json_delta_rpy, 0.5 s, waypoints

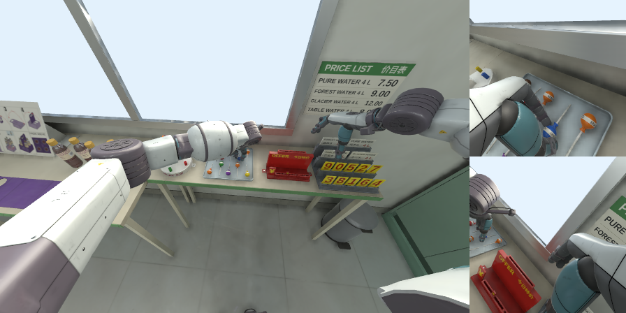R 569 -438 265, 10 2 -99, 98 15 10, 119, tips 21 -14 152, 30 130 154, 6 130 154. L 754 -126 28, -3 -20 -98, -67 -73 17, 9, tips 21 -37 153, 23 -78 155, 9 -54 87. Base. Camera 174 -12 678, 67 -10 -74, -15 -99 0

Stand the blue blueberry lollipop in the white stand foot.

{"right": {"position": {"x": 0.0, "y": 0.0, "z": -0.1}, "thumb": {"thumb_x": 0.0, "thumb_y": 0.1, "thumb_z": 0.0}, "index": {"index_x": 0.0, "index_y": -0.1, "index_z": 0.0}, "middle": {"middle_x": 0.0, "middle_y": -0.1, "middle_z": 0.0}}, "left": {"position": {"x": 1.1, "y": 4.2, "z": 26.0}, "rotation": {"roll": 1.2, "pitch": 0.9, "yaw": -1.0}, "grip": 0.00, "thumb": {"thumb_x": 1.0, "thumb_y": -4.0, "thumb_z": -0.1}, "index": {"index_x": 1.0, "index_y": 4.0, "index_z": -1.0}, "middle": {"middle_x": 0.1, "middle_y": -1.1, "middle_z": -5.9}}}
